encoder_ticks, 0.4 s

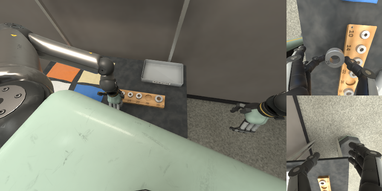R joints 115 67 -129 121 -72 1 -53, 418 -361 192, -1 0 -100, -97 -24 1, 77, tips 0 -48 145, 23 46 147, 0 47 147, -23 46 147. L joints 79 64 -113 137 -70 -27 -8, 291 275 94, 0 1 -100, 97 23 0, 45, tips 0 34 145, 23 -80 144, 0 -29 146, -23 -77 145. Torso joints 879. Base. Camera 113 24 735, 41 17 -90, 39 -92 0
3354,2812,583,3422,1230,2054,1440,77,0,-48,145,23,46,147,0,47,147,-23,46,147,2948,2780,761,3608,1250,1738,1961,45,0,34,145,23,-80,144,0,-29,146,-23,-77,145,879,0,0,2048

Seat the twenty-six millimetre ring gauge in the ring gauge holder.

3354,2814,583,3424,1231,2053,1440,77,0,-47,145,23,47,147,0,46,147,-23,46,147,2960,2600,804,3508,1220,1801,2059,30,0,9,137,23,-80,144,0,6,132,-23,-77,145,880,0,0,2048
